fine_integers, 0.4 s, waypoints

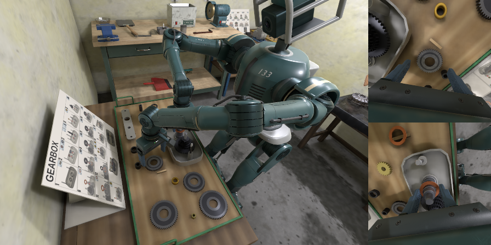R 391 -43 95, 0 0 -100, -100 1 0, 47. L 539 52 67, 0 0 -100, 90 43 0, 93. Base. Camera 622 505 676, -31 -67 -68, -93 36 7
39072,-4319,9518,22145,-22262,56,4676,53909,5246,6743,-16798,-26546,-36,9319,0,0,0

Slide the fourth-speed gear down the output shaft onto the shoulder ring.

39097,-4298,6346,22184,-22302,-50,3705,53867,5270,3273,-16795,-26534,-35,9319,-13,7,-1
